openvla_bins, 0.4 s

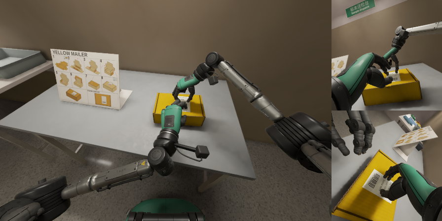R 90 -54 569, 2 68 73, -100 -5 8, 36, tips 15 21 124, 24 72 125, 6 73 126, -10 40 66, -21 39 60. L 74 6 447, 45 -10 89, 15 99 4, 22, tips 15 -28 125, 24 -65 125, 7 -66 126, -10 -40 66, -22 -39 59. Base. Head 0 38. Camera 1265, 0 -68 -73

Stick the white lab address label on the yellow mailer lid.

128 137 137 128 128 128 96 128 128 128 128 128 128 128 128 128 128 128 128 128 128 128 128 128 128 128 128 128 59 128 128 128 128 128 128 128 128 128 128 128 128 128 128 128 128 128 128 128 128
